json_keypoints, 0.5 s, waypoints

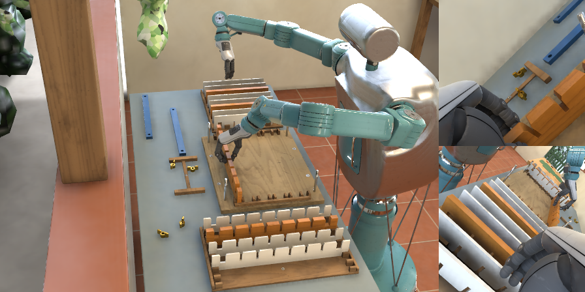R 481 -542 894, 0 0 -100, 0 100 0, 19, tips 15 30 124, 23 63 125, 6 64 126. L 581 9 862, 3 -1 -100, -100 2 -3, 9, tips 16 -35 124, 23 -59 125, 5 -58 125. Base. Camera 885 1473 1933, -15 -81 -56, -99 17 2
{"right": {"points": [481.0, -541.3, 1013.9, 481.2, -561.2, 893.9, 481.2, -522.1, 893.8], "thumb": [14.9, 29.7, 124.4], "index": [23.4, 63.3, 125.0], "middle": [6.1, 64.3, 125.6]}, "left": {"points": [578.1, 9.8, 982.4, 567.0, 9.4, 862.1, 595.6, 8.7, 862.9], "thumb": [15.5, -35.0, 123.8], "index": [23.0, -58.8, 124.9], "middle": [5.4, -58.5, 124.6]}, "base": [0.0, 0.0, 0.000]}

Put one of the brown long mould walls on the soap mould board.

{"right": {"points": [480.9, -541.4, 1013.9, 481.1, -561.2, 894.0, 481.1, -522.1, 893.9], "thumb": [14.8, 29.5, 124.4], "index": [23.4, 63.5, 125.1], "middle": [6.1, 63.9, 124.8]}, "left": {"points": [578.3, 9.3, 984.3, 563.8, 9.5, 863.8, 599.2, 8.8, 864.8], "thumb": [15.4, -31.0, 124.3], "index": [23.3, -61.7, 125.0], "middle": [5.5, -61.3, 125.0]}, "base": [-0.1, -0.1, 0.000]}
